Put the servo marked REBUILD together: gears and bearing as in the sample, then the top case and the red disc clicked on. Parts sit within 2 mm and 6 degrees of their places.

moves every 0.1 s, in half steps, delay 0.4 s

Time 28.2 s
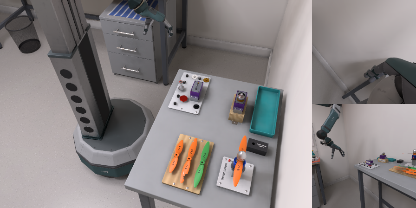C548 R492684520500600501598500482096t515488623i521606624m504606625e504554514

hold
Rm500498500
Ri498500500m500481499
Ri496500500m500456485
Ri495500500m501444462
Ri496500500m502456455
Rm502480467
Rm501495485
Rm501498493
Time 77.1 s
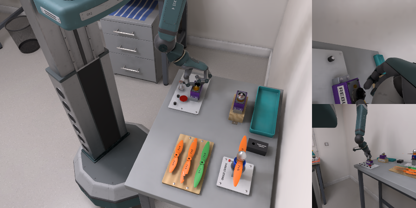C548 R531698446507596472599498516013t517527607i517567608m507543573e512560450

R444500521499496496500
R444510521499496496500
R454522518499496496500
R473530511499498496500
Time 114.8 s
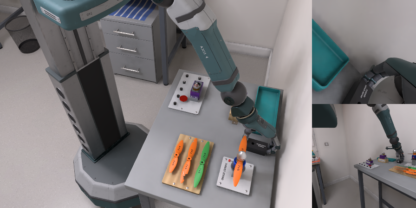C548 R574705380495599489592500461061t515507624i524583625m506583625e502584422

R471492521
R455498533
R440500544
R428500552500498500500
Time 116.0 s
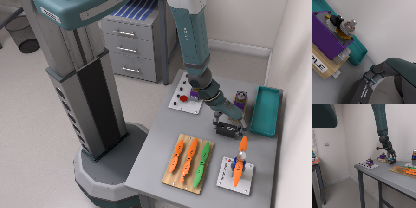C548 R547702399496599489593500462059t515508624i524582625m507582625e503564423

R493514504
R500510500
hold
R500500500
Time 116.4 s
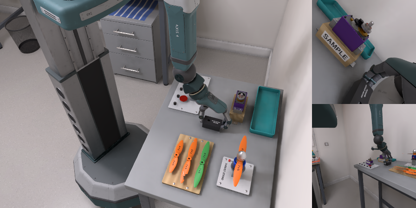C548 R539704405496599489593500463059t515508624i524582625m507582625e503564424

hold
Rt501521498i499490499m499490498
Rt500507500i500497500m500496500
Rt500499500i500501500m500501500
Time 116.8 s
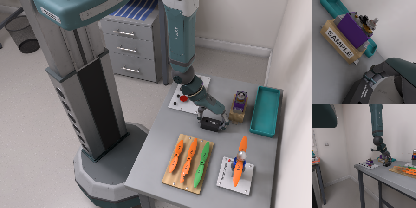C548 R539706405496599489593500463059t515508624i524582625m507582625e503565424

Rt500497500i500503500m500503500
Rt500496500i500505500m500505500
Rt500496500i500508500m500507500
Rt500498500i500505500
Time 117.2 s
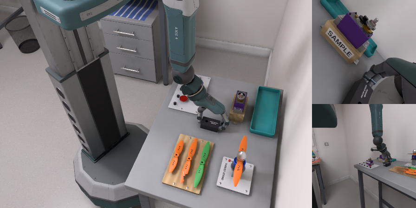C548 R539705405496599489593500463061t515506624i524583625m506582625e503565424

Rt499500500m500503500
Rt500501500
hold
Rt500501500
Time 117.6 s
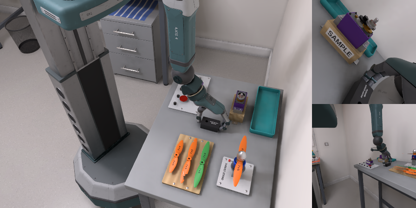C548 R539706405495599489593500463072t515502624i524590625m506589625e503565424

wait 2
R500492500
R500482500
R500474500
R500472500
R500482500
hold
